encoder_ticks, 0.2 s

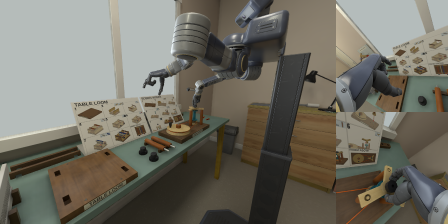R joints 46 92 -110 94 53 -78 107, 535 -294 229, -1 0 -100, 65 -76 -1, 45, tips 15 16 124, 24 77 125, 7 77 125, -10 40 65, -22 40 58. L joints 82 96 -84 131 39 -79 90, 461 340 412, 39 13 -91, -76 -51 -40, 57, tips 15 2 124, 15 -96 125, 6 -44 74, -10 -40 66, -22 -39 60. Torso joints 822. Base. Camera -90 812 438, 65 -73 -21, -74 -67 0
2574,3095,799,3121,2655,1155,3269,45,15,16,124,24,77,125,7,77,125,-10,40,65,-22,40,58,2978,3145,1097,3537,2490,1144,3069,57,15,2,124,15,-96,125,6,-44,74,-10,-40,66,-22,-39,60,822,0,0,2048

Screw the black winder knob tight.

2679,3129,772,3175,2639,1397,3000,45,15,17,124,24,76,125,7,77,125,-10,40,65,-21,40,59,2977,3149,1104,3534,2497,1143,3067,57,15,2,125,15,-96,125,6,-44,74,-10,-40,66,-22,-39,60,819,0,0,2048
